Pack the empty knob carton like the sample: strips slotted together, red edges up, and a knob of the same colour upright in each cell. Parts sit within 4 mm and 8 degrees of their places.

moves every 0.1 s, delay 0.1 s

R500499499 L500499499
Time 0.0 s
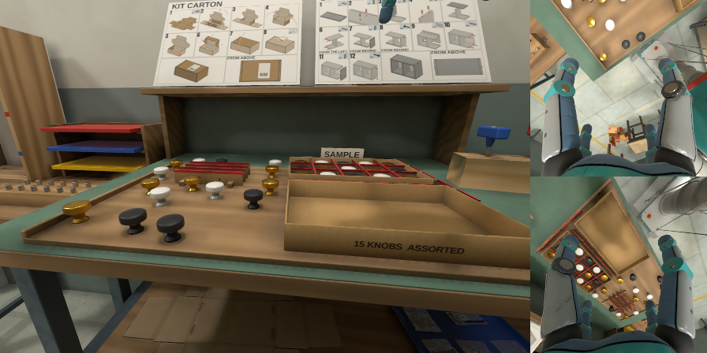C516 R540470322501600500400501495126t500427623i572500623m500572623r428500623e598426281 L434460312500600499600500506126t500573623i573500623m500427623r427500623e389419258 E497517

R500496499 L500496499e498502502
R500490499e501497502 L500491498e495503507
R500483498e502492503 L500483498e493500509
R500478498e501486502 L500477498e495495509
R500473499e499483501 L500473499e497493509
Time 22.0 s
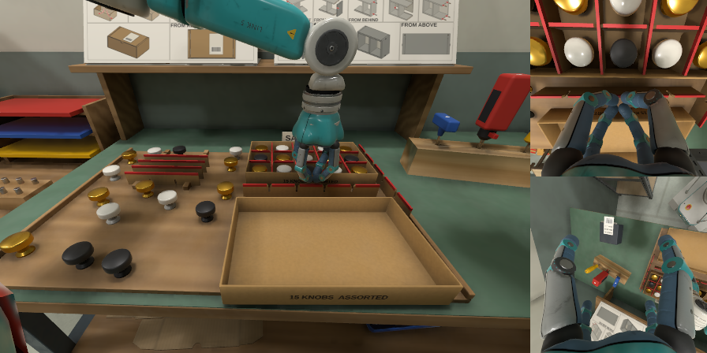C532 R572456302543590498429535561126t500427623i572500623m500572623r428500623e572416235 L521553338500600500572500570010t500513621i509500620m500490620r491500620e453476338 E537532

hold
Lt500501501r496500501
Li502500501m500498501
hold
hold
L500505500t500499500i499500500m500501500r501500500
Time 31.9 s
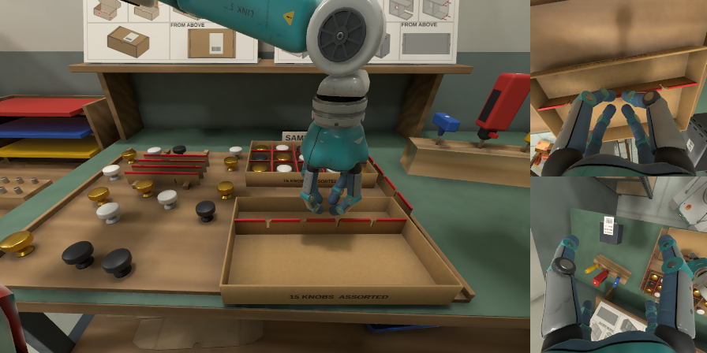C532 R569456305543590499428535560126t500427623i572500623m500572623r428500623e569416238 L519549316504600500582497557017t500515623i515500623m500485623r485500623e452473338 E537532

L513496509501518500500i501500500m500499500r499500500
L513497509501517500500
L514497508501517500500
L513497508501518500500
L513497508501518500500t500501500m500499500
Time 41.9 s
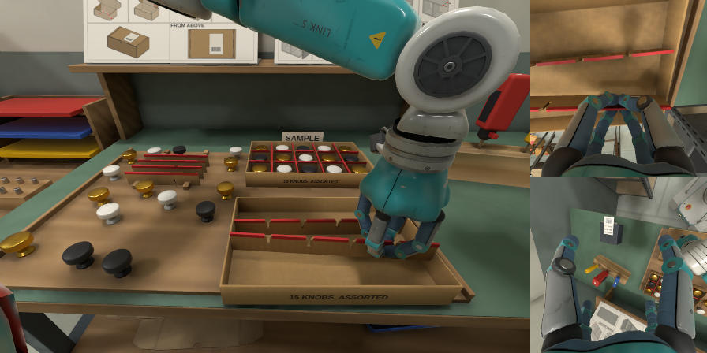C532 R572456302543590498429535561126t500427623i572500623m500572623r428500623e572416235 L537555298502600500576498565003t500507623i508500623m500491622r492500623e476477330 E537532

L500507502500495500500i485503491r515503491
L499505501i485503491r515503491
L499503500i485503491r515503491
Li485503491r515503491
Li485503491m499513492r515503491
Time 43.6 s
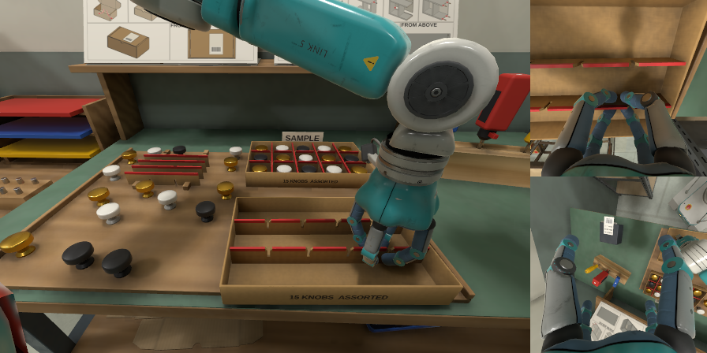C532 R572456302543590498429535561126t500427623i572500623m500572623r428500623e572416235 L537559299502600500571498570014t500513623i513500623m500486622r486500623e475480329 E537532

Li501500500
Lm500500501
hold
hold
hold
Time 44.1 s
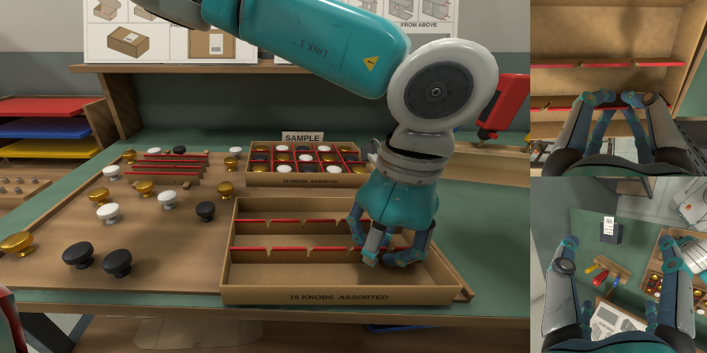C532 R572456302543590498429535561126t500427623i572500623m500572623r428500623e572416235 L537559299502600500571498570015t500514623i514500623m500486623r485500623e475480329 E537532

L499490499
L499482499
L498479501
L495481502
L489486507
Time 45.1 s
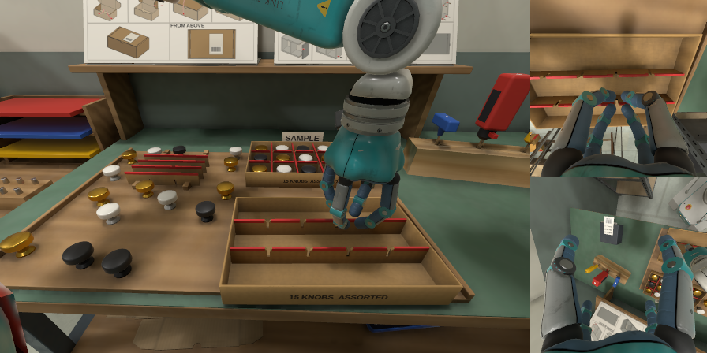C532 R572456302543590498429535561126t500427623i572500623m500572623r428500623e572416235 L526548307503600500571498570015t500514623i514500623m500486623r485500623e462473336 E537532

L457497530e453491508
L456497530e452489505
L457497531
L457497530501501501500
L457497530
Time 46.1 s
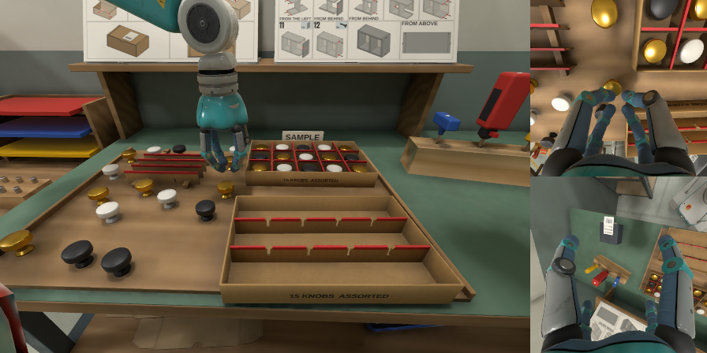C532 R569455305543590499428535560126t500427623i572500623m500572623r428500623e569415238 L475546342501600500572499569017t500515623i515500623m500485623r485500623e410460336 E537532

L456498531500500501500
L457497531
L459497529500501501500
L461498527
L467500523
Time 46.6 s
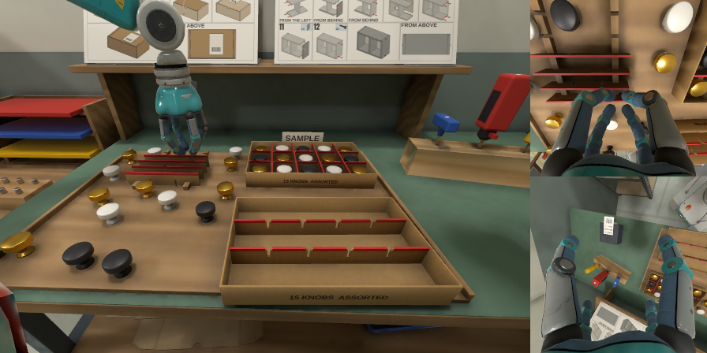C532 R572456302543590498429535561126t500427623i572500623m500572623r428500623e572416235 L456546358500600500573500568017t500515623i515500623m500485623r484500623e400458329 E537532

L475501518
L485503510
L493505504
L497505501
L499503500
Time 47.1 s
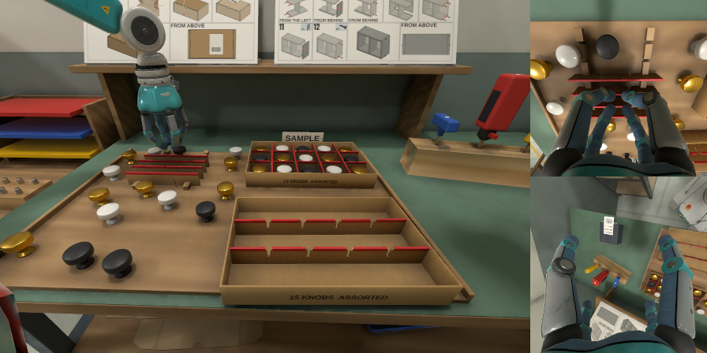C532 R572456302543590498429535561126t500427623i572500623m500572623r428500623e572416235 L444548366500600500574500568017t500515623i515500623m500485623r484500623e396458326 E537532

hold
hold
hold
L499505504
L497512510
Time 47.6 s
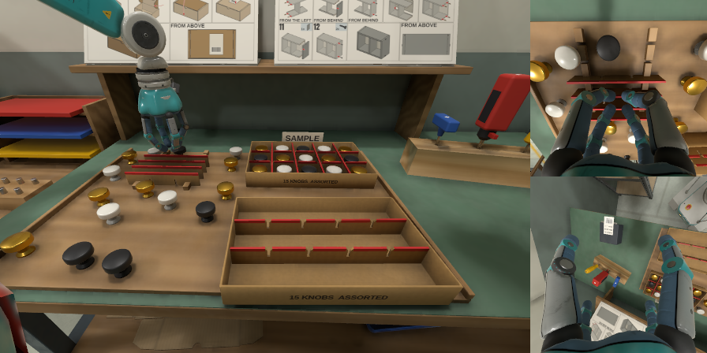C532 R572456302543590498429535561126t500427623i572500623m500572623r428500623e572416235 L444549366500600500574500568017t500515623i515500623m500485623r484500623e396458327 E537532

L497516510500499500500
L498517507e509508506
L499516503
L499512501
L500506499
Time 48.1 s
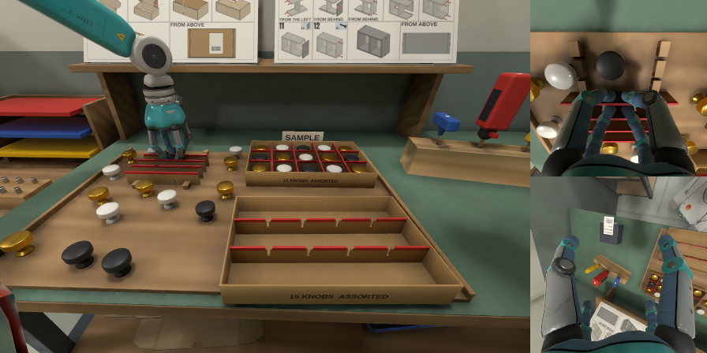C532 R569456305543590499428535560126t500427623i572500623m500572623r428500623e569415238 L439557371500600500572500569017t500515623i515500623m500485623r484500623e396462330 E537532

L499501499
hold
Lt500496500i496500500m500505500r504500500
Lt500495500m500506500r505500500
Lt500495500i495500500r505500500
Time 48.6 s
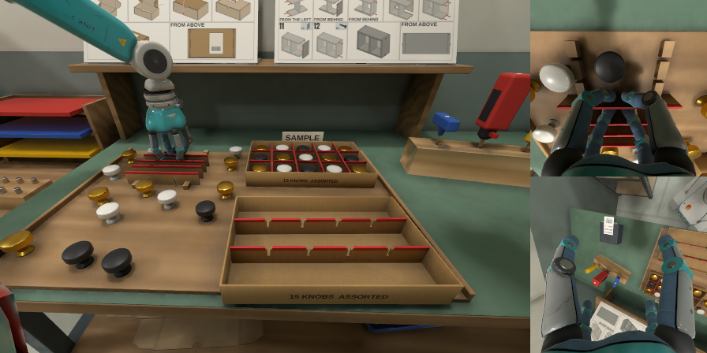C532 R569456305543590499428535560126t500427623i572500623m500572623r428500623e569415238 L439559371500600500572500569014t500513623i514500623m500486624r486500623e397463330 E537532

Lt500495500i495500500m500506499r506500499
Lt500495500i495500500m500506499r506500500
Lt500500499i495500500m500501499r506500500
Lt500497498i495500497m500506497r505500497
Lt500493496i491500494m500511494r509500494
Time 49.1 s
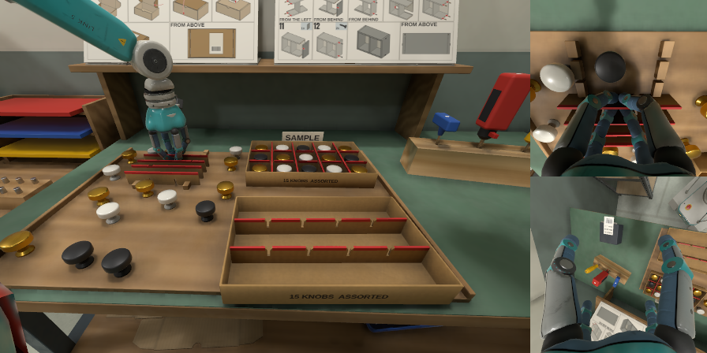C532 R569456305543590499428535560126t500427623i572500623m500572623r428500623e569416238 L439558371500600500572500569006t500510624i510500624m500490624r491500625e397463330 E537532

Lt500490494i487500491m500515491r513500491
Lt500491495
Lm500513492
Li489500494
hold
L500497499
L500490499
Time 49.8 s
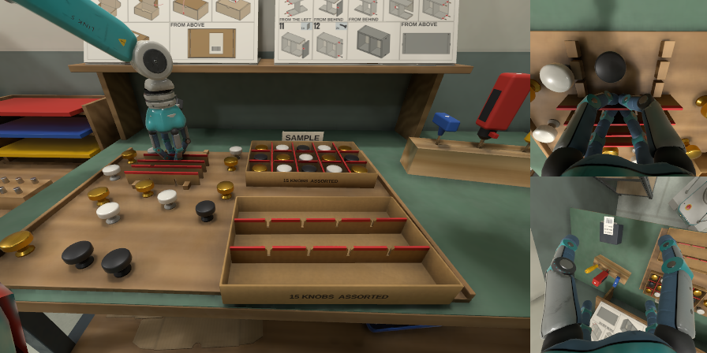C532 R569456305543590499428535560126t500427623i572500623m500572623r428500623e569415238 L439559371500600500572500569003t500508622i508500622m500492623r492500623e397463330 E537532

L500482500
L500477499501502500500
L501476498500503500500
L504480496500503500500
L510485493500504500500
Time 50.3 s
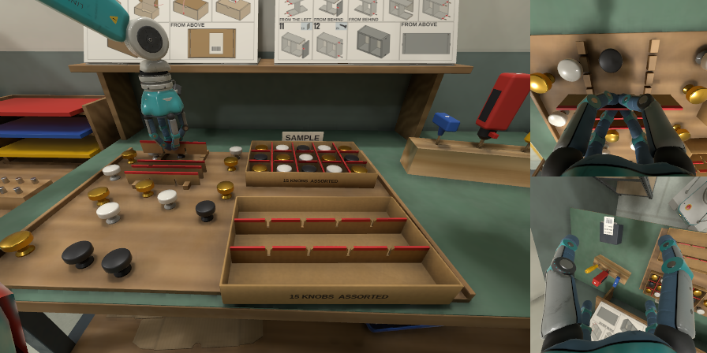C532 R569456305543590499428535560126t500427623i572500623m500572623r428500623e569416238 L439549371500600500574500567003t500508622i508500622m500492623r492500623e394459328 E537532

L517490488500506500500
L523494483500509500500
L531496478500513500500
L538497474500516500500
L542497471500517500500e520502511
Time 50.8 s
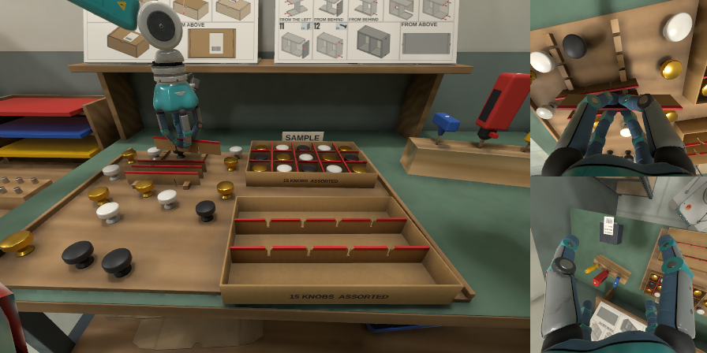C532 R569456305543590499428535560126t500427623i572500623m500572623r428500623e569415238 L452545362500600500585500553003t500508622i508500622m500492623r492500623e396458329 E537532

L542497470500517500500e524503512
L542497470500518500500e526504512
L542498470500518500500
L542497470500517500500
L542497470500517499500
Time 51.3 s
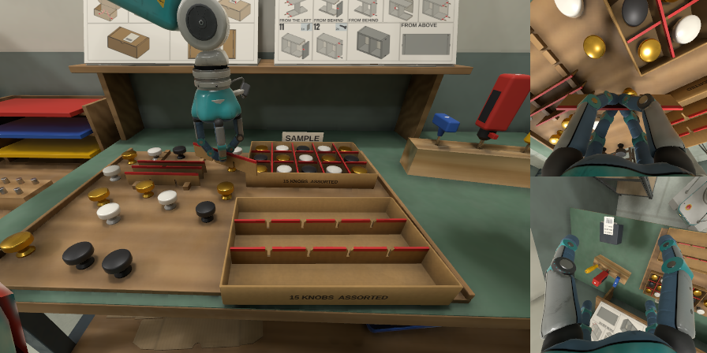C532 R572456302543590498429535561126t500427623i572500623m500572623r428500623e572416235 L480546345500600500598500521003t500508622i508500622m500492623r492500623e414461335 E537532

L542497470500518499500
L542497470500518500500
L542497470500518500500e544504506
L542497470500517500500
L542497470500517500500
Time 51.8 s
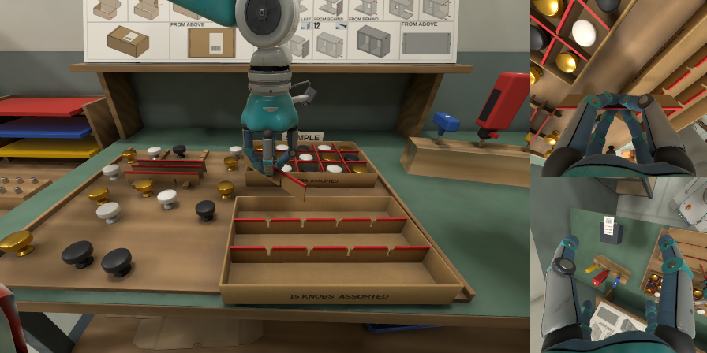C532 R569456305543590499428535560126t500427623i572500623m500572623r428500623e569415238 L499544331500600500599500489003t500508622i508500622m500492623r492500623e430463340 E537532

L542497470500518499500
L542498469500518500500
L541497470500517500500
L539497472500515499500
L535499475500513499500
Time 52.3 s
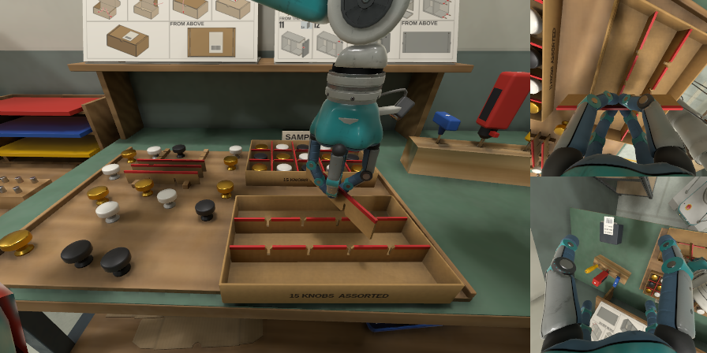C532 R569455305543590499428535560126t500427623i572500623m500572623r428500623e569415238 L523543315500600500590500457003t500508622i508500622m500492623r492500623e455466338 E537532

L527501481500510500500
L518503486500506500500
L509506492
L503508497500501499500
L500506499
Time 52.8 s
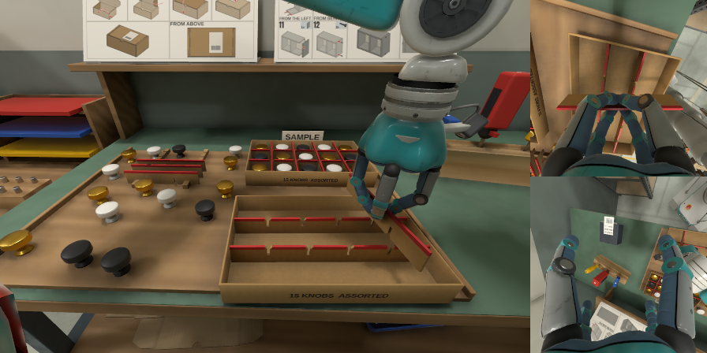C532 R569455305543590499428535560126t500427623i572500623m500572623r428500623e569415238 L534545308500600500584500446003t500508622i508500622m500492623r492500623e469469333 E537532

L499503500500501500500
hold
hold
hold
L507501500
L513504501
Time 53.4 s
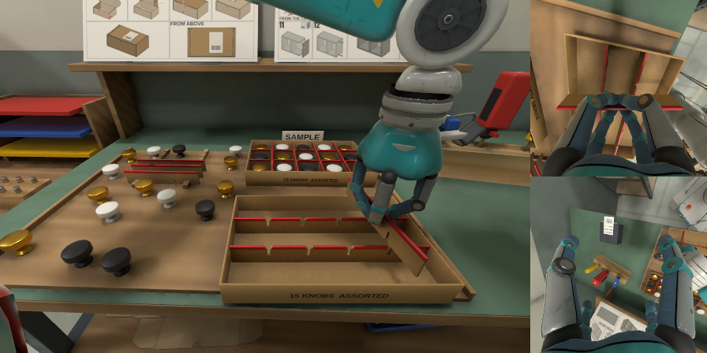C532 R569455305543590499428535560126t500427623i572500623m500572623r428500623e569415238 L534547308500600500583500445003t500508622i508500622m500492623r492500623e470471333 E537532

L510504501i489501493m501512493r512501492
L503503500
L499504500501501500500
L499505500501502500500
L500505499500506500500
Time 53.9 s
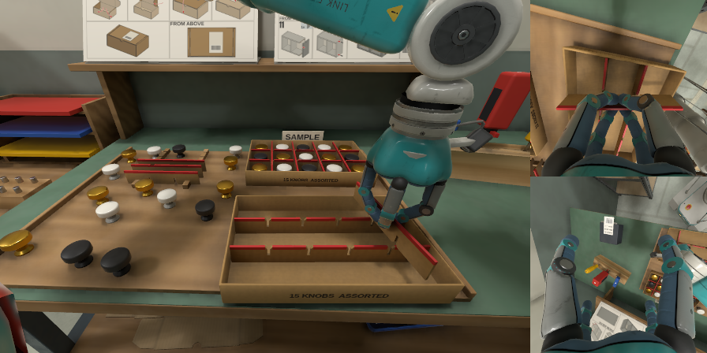C532 R569455305543590499428535560126t500427623i572500623m500572623r428500623e569415237 L537550308500600500583500444003t500508622i508500622m500492623r492500622e473473331 E537532

L500506499500511500500
L499506499500511500500
L499506499500509500500
L500506499500506500500
L500506499
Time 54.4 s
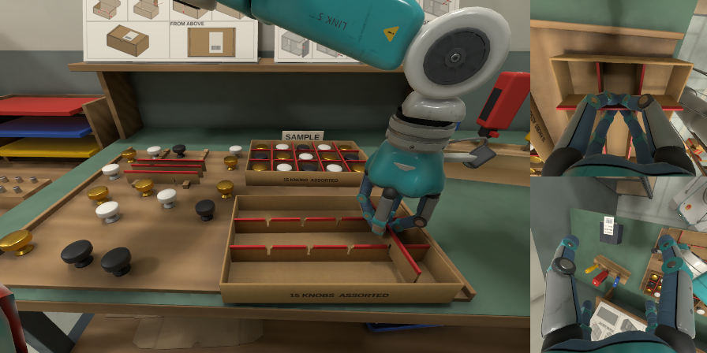C532 R569455305543590499428535560126t500427623i572500623m500572623r428500623e569415238 L537554308500600500573500432003t500508622i508500622m500492623r492500622e474475330 E537532

L499506500
L499506500
L500504499
L500503499
hold
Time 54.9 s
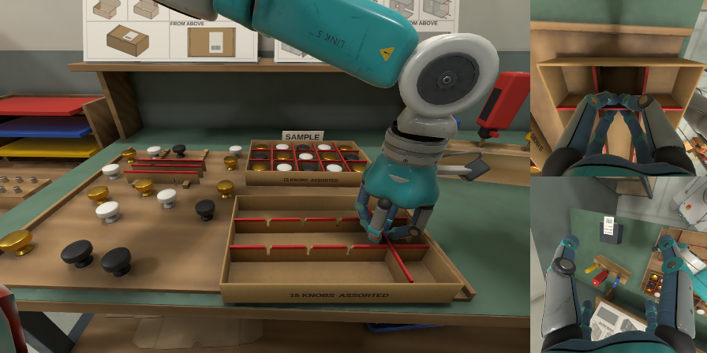C532 R569455305543590499428535560126t500427623i572500623m500572623r428500623e569415238 L537557308500600500572500430003t500508622i508500622m500492623r492500622e474477330 E537532

hold
Lt500494497i492501496m501509495r509501495
Lt500498499i497500499m500503499r503500499
Lt500501500i501500500m500499500r499500500
Lt500502500i502500500m500498500r498500500
Lt500503500i503500500m500497500r497500500
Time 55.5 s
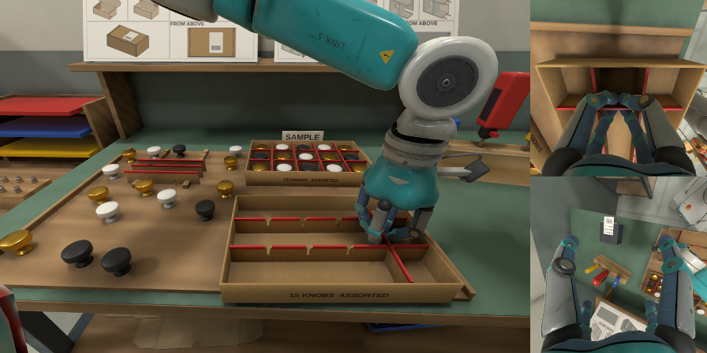C532 R569455305543590499428535560126t500427623i572500623m500572623r428500623e569415238 L538558309500600500572500430005t500509623i509500623m500491623r491500623e474478330 E537532

Lt500503500
Li503500500m500498500r498500500
hold
hold
hold
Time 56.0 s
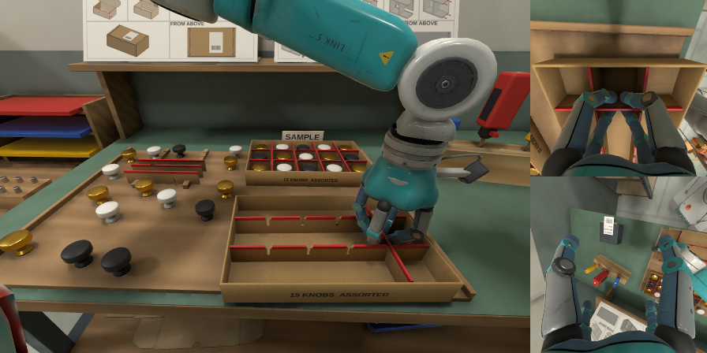C532 R569455305543590499428535560126t500427623i572500623m500572623r428500623e569415238 L537558308500600500572500430011t500513623i513500622m500488623r488500623e474478330 E537532

hold
hold
L499490499
L499481499500499500500
L498479500500497499500t500501500m500498500r499500500
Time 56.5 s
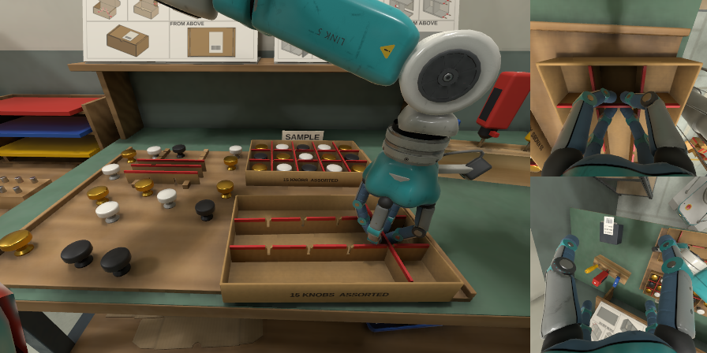C532 R569455305543590499428535560126t500427623i572500623m500572623r428500623e569415237 L537555308500600500572500430011t500513623i513500622m500488623r488500623e474477330 E537532

L495481502500496500500
L489485505500495500500
L483489508500492500500r499500500
L475493513500489500500e476491511
L467496516500486500500t500501500e471490512
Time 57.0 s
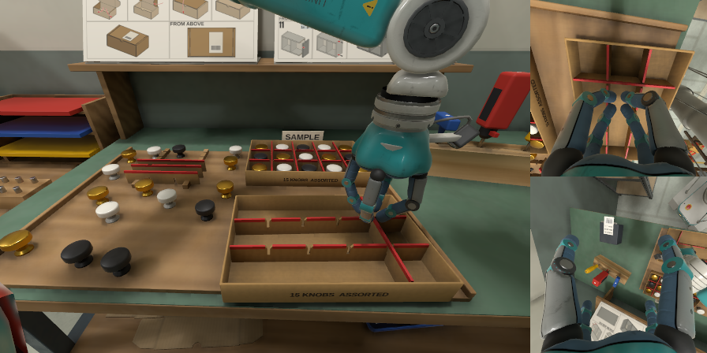C532 R569455305543590499428535560126t500427623i572500623m500572623r428500623e569415238 L532548311500600500579500439014t500514623i513500622m500486623r487500623e468471333 E537532

L462498519500484500500i501500501r499500501e463494513
L460499520500483500500m500499500e459495512
L460497521500482500500
L460497520500482501500
L459498520500482501500
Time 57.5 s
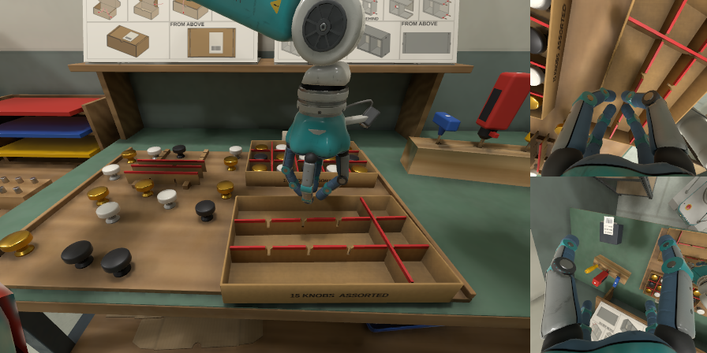C532 R569455305543590499428535560126t500427623i572500623m500572623r428500623e569415237 L511547322500600500594500467015t500514623i514500623m500486623r485500623e448467339 E537532

L459498520500482500500i501500500
L460498520500482500500
L460497521500482500500
L460498521500482500500
L460498520500482500500
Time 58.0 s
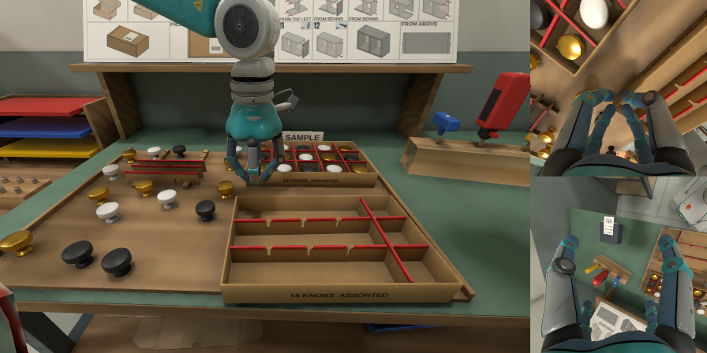C532 R569455305543590499428535560126t500427623i572500623m500572623r428500623e569415238 L489547333500600500600500501016t500514623i515500623m500485623r485500624e425464340 E537532

L459498520500482500500e463490490
L459497521500482500500t500501501m500499500r499500500e468487489
L459498520500482500500e468490487
L460498520500482500500t500501500e469492486
L460498520500483500500e473492486
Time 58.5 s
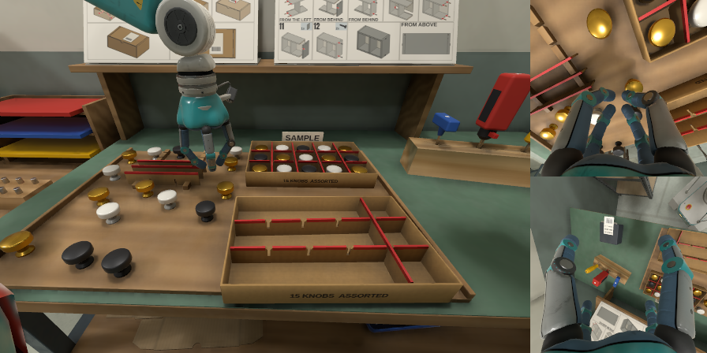C532 R569456305543590499428535560126t500427623i572500623m500572623r428500623e569415238 L466547344501600500594499535017t500515624i515500623m500485623r485500624e405459334 E537532

L460497522500483500500
L459498520500482501500
L460498520500483501500
L466500517500487500500
L473502514500491500500
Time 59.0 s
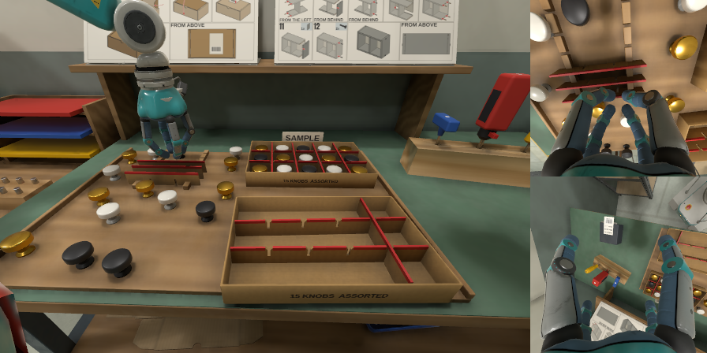C532 R572456302543590498429535561126t500427623i572500623m500572623r428500623e572416235 L449547354500600500579500562018t500516623i515500623m500484623r485500624e396455326 E537532

L483504508500494500500
L491505504
L497504501500499500500
L500502500
L500500499
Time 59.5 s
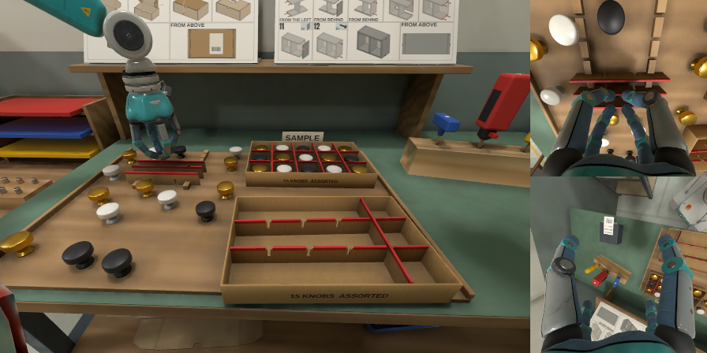C532 R572456302543590498429535561126t500427623i572500623m500572623r428500623e572416235 L443549358500600500574500568018t500516623i515500623m500484623r485500624e393456324 E537532

hold
hold
hold
L500504506
L501509513500499500500
L501513512
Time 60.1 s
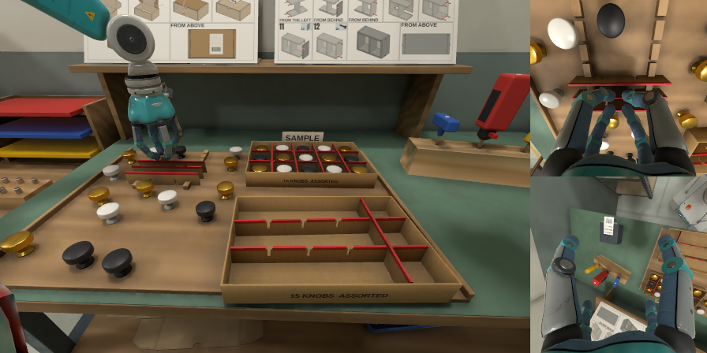C532 R572456302543590498429535561126t500427623i572500623m500572623r428500623e572416235 L443551360500600500574500568018t500516623i515500623m500484623r485500624e394456325 E537532

L501515508
L501514503
L500511500
L499506499
hold
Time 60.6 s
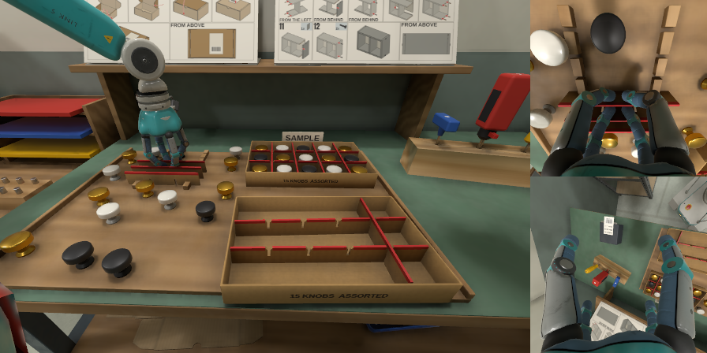C532 R572456302543590498429535561126t500427623i572500623m500572623r428500623e572416235 L443558363500600500573500568017t500516623i515500623m500485623r485500624e397461328 E537532

hold
L500499499t500496500i495500499m500503500r505500499
Lt500495500i495500500m500504500r506500500
Li495500500m500504500
L500499500t500495500i495500500m500505500r505500500
Lt500501500i499500500m500505500r506500500
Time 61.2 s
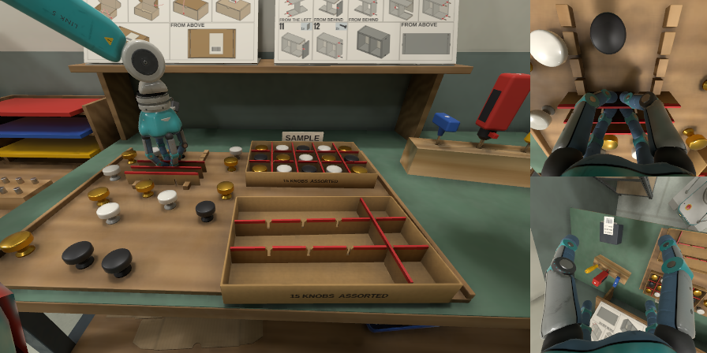C532 R572456302543590498429535561126t500427623i572500623m500572623r428500623e572416235 L443559363500600500573500568010t500512623i512500624m500488623r490500624e397461328 E537532

Lt500501500m500505500r502500500
Lt500498499i496500498m500502499r503500498
Lt500493497i490500495m500505496r507500495
Lt500490495i486500492m500510493r512500492
Lt500490495i485500492m500512493r514500492
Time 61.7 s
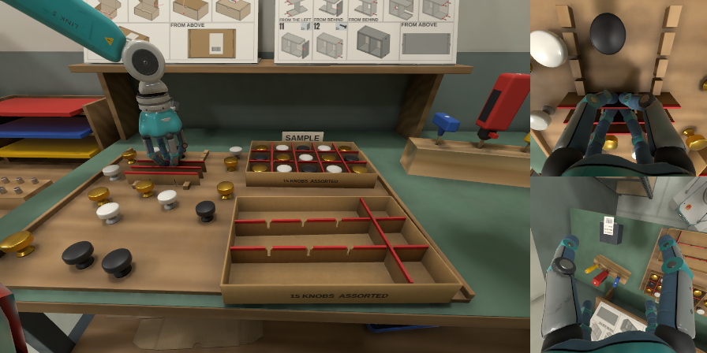C532 R572456302543590498429535561126t500427623i572500623m500572623r428500623e572416235 L443559363500600500573500568005t500510623i510500623m500491623r492500623e397462328 E537532

hold
Li487500493
hold
hold
L499490499
L499480499
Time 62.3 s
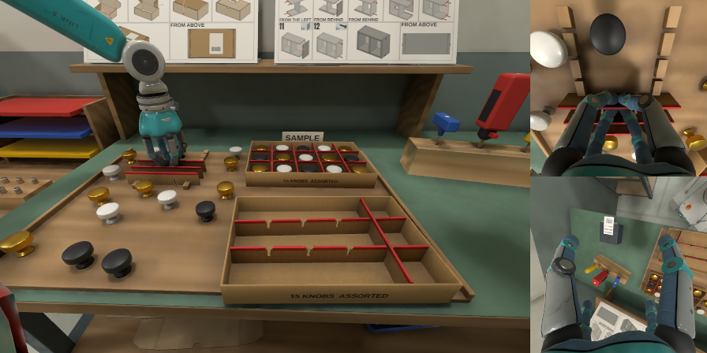C532 R572456302543590498429535561126t500427623i572500623m500572623r428500623e572416235 L443559363500600500573500568003t500509622i509500623m500492622r492500623e398462328 E537532

L500475499500502500500
L501477498500503500500
L506481495500504500500t500495497i491501495m500507496r509501495
L512486491500506501500i491501495r509501495
L519491486500509501500i491501495r509501495
